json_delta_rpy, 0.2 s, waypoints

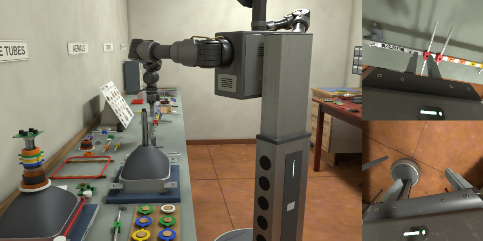R 398 -358 313, 0 0 -100, 11 -99 0, 110. L 601 244 135, 0 1 -100, 85 -53 -1, 25. Base. Camera -982 1067 516, 82 -53 -23, -54 -84 -2

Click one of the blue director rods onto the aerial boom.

{"right": {"position": {"x": 0.2, "y": 0.2, "z": 0.0}}, "left": {"position": {"x": -40.4, "y": 44.9, "z": -0.2}, "rotation": {"roll": -0.1, "pitch": 0.3, "yaw": 0.0}}}
